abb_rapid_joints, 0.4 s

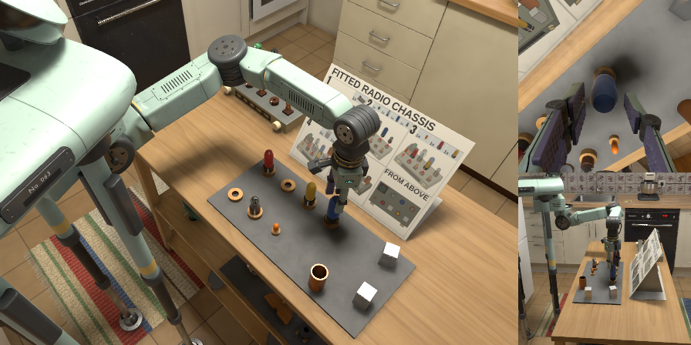R joints 24 104 88 89 76 92 128, 415 -518 121, 0 0 -100, -88 -48 0, 46. Torso joints 618. Base. Camera -177 -581 908, 57 27 -77, 42 -91 0
MoveAbsJ [24.4,104.0,88.0,89.1,76.1,92.4,127.6], vmax, fine, tool0;
g_MoveTo 45.7;
Set_torso [617.6];
Set_base [0.0,0.0,0.0];

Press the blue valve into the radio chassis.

MoveAbsJ [24.2,101.9,90.0,90.4,78.2,90.0,127.0], vmax, fine, tool0;
